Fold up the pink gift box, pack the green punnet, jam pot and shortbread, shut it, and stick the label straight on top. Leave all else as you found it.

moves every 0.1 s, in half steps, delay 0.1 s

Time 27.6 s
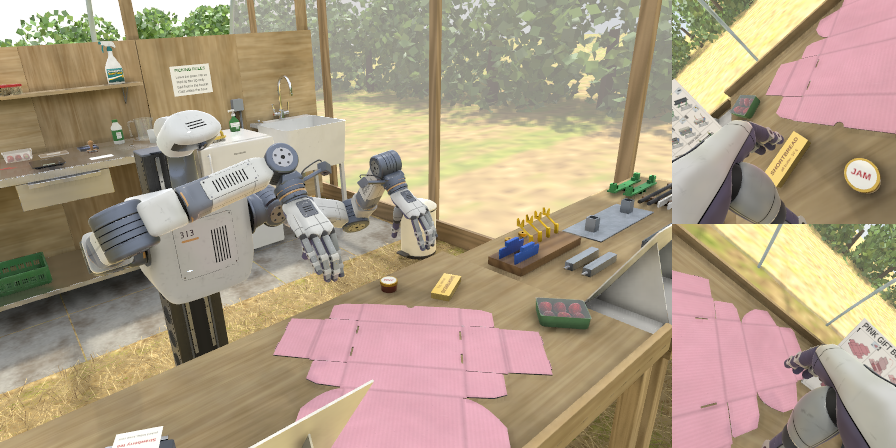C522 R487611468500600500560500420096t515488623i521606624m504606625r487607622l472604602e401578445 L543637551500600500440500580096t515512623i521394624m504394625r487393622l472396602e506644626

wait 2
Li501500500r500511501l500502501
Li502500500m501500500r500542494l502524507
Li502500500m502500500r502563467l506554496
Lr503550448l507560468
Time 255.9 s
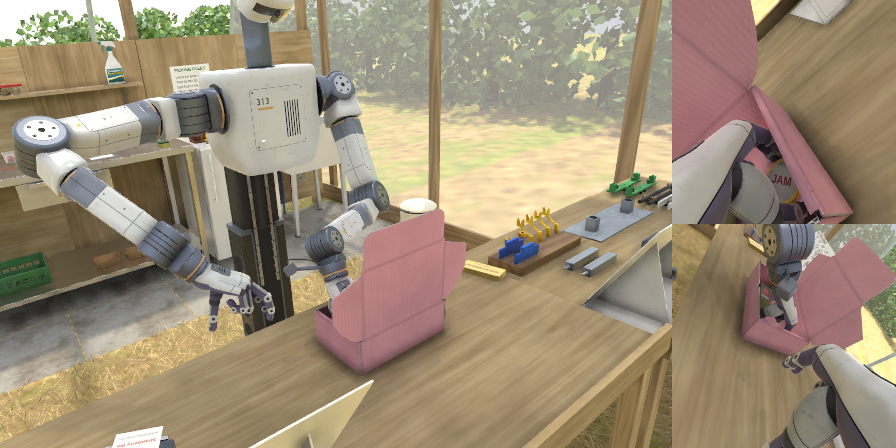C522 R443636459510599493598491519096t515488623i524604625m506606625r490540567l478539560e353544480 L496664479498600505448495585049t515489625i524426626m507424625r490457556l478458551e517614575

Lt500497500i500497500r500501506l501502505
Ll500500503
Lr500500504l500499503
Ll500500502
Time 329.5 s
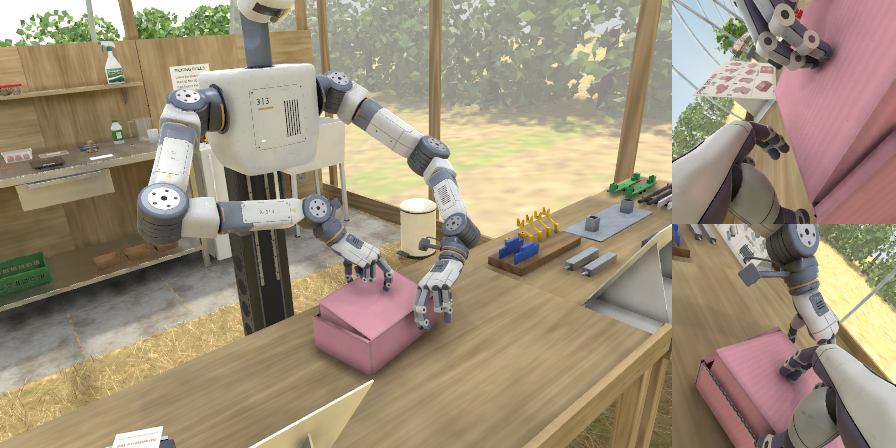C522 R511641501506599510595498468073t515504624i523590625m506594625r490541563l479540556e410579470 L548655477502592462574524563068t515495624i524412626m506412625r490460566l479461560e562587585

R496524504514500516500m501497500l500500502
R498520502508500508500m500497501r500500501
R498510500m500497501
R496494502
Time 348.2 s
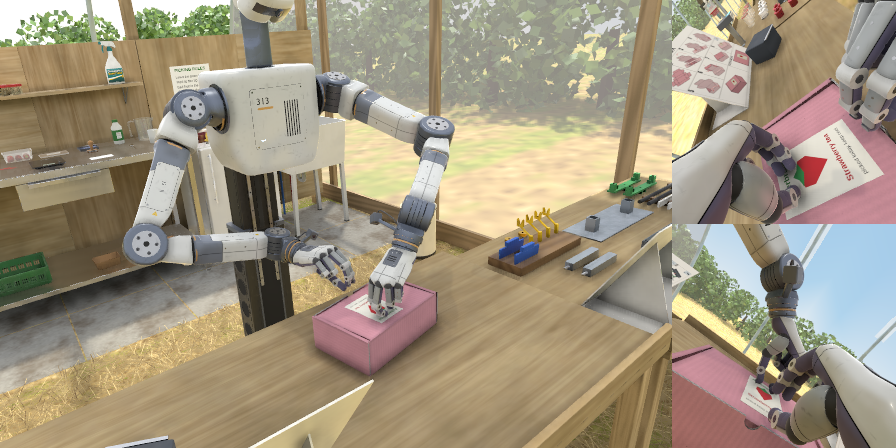C522 R498640500556569455552428455015t515532624i523562626m506562626r490540566l478539560e383608499 L520646479500600500566500575015t516469624i524439624m506438624r490460564l479461557e563571568

R490506504498500500500 Lt499503501
R474514517496500496500
R463530521492498492500 Lt499503500
R458548515488496488500 Lt498503500
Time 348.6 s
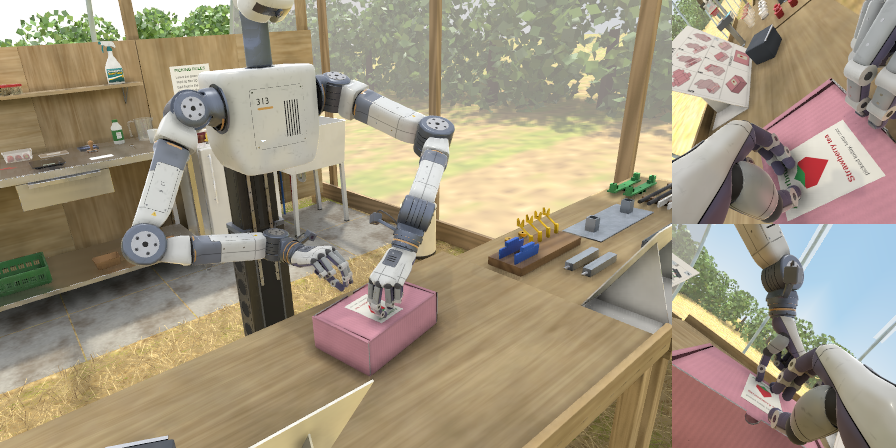C522 R496641502557568454552427456015t515532624i523562626m506562626r490540566l478539560e382608500 L520645479500600500566500575019t516470624i524436625m506436625r490460566l479461559e563571568

R466558503486496486500e490504510 Lm500499501
R480562497490496488500e506508508
R500552488494498492500 L496510508t498502501i501498500
R514540482 L486510518
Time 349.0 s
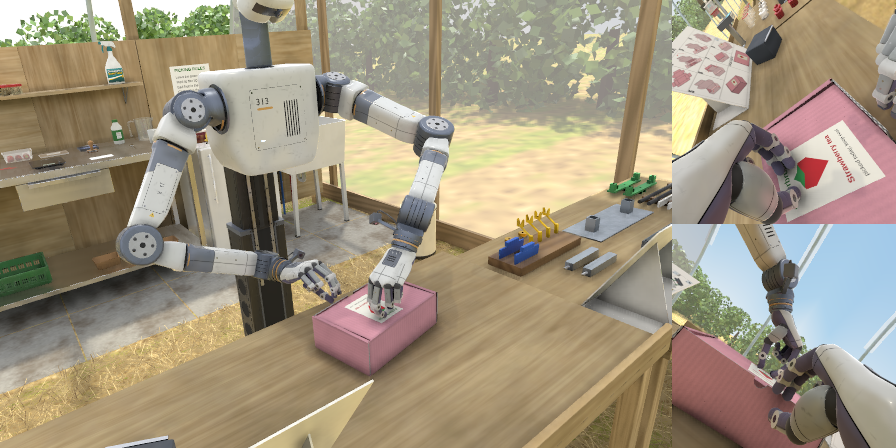C522 R489651503564559450546419464015t515532624i523562626m506562626r490540566l478539560e379609502 L520645479500600499566500575020t515471624i523436625m506436625r490460566l479461559e563571568

R516524484 L479510527502500500500m501498501
R510510490 L473512529t502503501
Rm500501500 L473512529t504502501i499501500
L473512529t504502501
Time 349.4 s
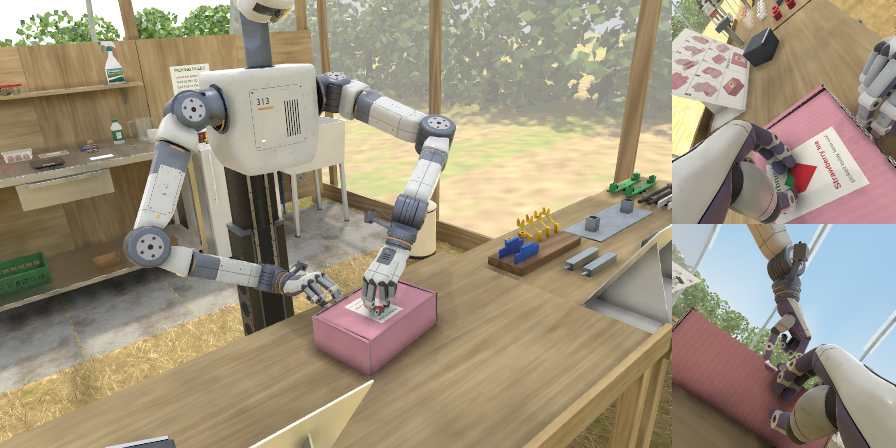C522 R491657501565557450545418465014t515532624i523562626m506561625r490540566l478539560e382610503 L516646482500600499566500575022t511472624i524434625m507436625r490460566l479461559e564570570

R504502496 L475512529t505501501e506496508
L473512529t506501500m500498500
Rm500503501 L473512529
L473512529t506501500
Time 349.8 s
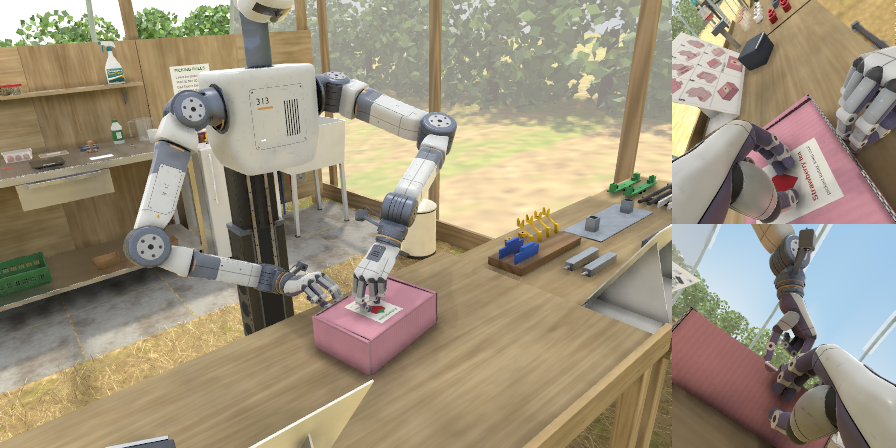C522 R491657501565557450545418465014t515532624i523562626m506560625r490540566l478539560e382610503 L511646487501600500566500575022t512472625i523435625m507435625r490460566l479461559e565569571

L475510529
Rm501503501 L475510529m499499501
L479510525m499500501
hold
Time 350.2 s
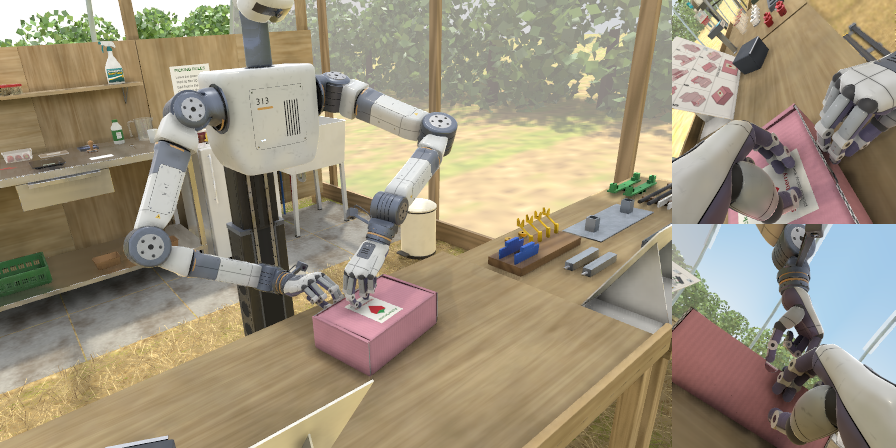C522 R491657501565557450545418465014t515532624i523562626m506561625r490540566l478539560e382610503 L506646492500600500566500575022t516472624i523435625m506434625r490460566l479461559e566570573

L496510506t502500501
Rm500504502 Lm501499501
Lt501500501
R500498498t500494500i500506500m500511501 L500504504t501506500i500494500m501493500
R486486510t500482500i500518500m500520500 L502478506t501521499i500482500m500478500
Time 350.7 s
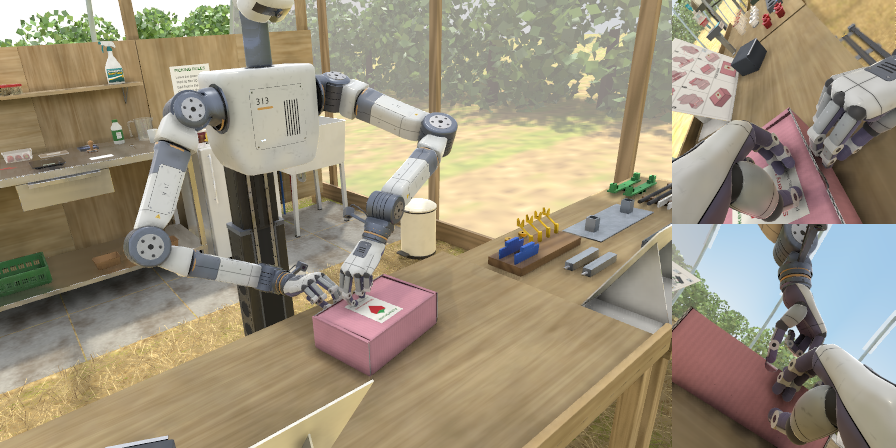C522 R491657501565557450545418464015t515532624i523562626m506561625r490540566l478539560e382610503 L504646493500600500566500575021t516471625i523435625m506435625r490460566l479461559e566570573

R471470519t500477500i500522500m500530499 L512446512500496502500t501528498i500480500m500474499
R456458501502496504500m500524499 L537434533494484502500t499517499m500484499e542462555
R449452467504494508500m500507500 L562448558492474502500t498504500m500497500
R446450435506492512500m500497500 L576462572492468504500t498497500m500503500
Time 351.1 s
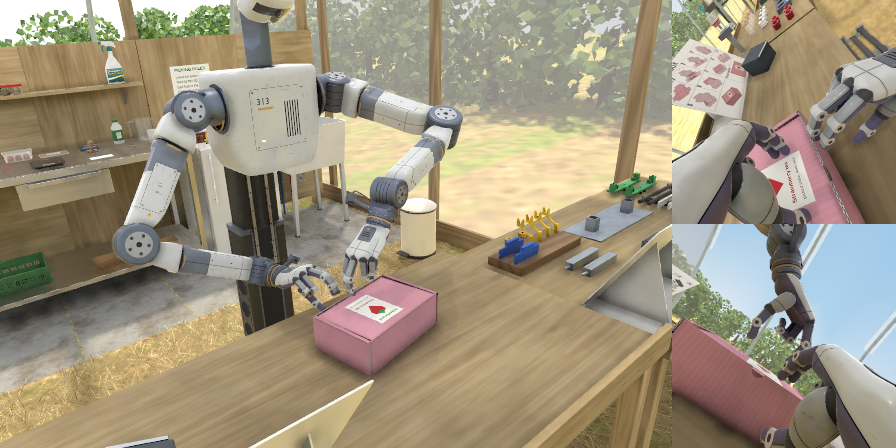C522 R484651502564559451547419464063t515509624i523584626m507591625r490540566l478539560e376608502 L509637498500600498561502580068t517496624i523415625m506411625r490460566l479461559e570565578

R446448421508490512500m500494500 L580464572492468506500t499497500m500503500
R446448417508490512500m500497500e434396446 L580464570492468504500m500502500
R446448417508490514500 L578466570492468504500
R446448417508490514500 L576464572492468504500
